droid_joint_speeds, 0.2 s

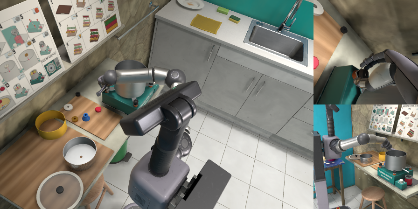R joints 128 51 44 97 -109 -60 57, 577 -281 121, -5 -25 -97, 98 -20 1, 27, tips 13 20 104, 20 58 106, 5 61 106, -8 34 56. Torso joints 754. Base. Camera -66 347 1020, 31 -60 -74, -79 -60 16

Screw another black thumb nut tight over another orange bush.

[-0.11, -0.10, -0.01, -0.41, 0.16, 0.19, -0.29, 0.68, -0.005, -0.002, 0.004, 0.000, 0.000, 0.000, 0.000, 0.000, 0.000, 0.000, 0.000, 0.000, 0.000, 0.000, 0.000, 0.00]
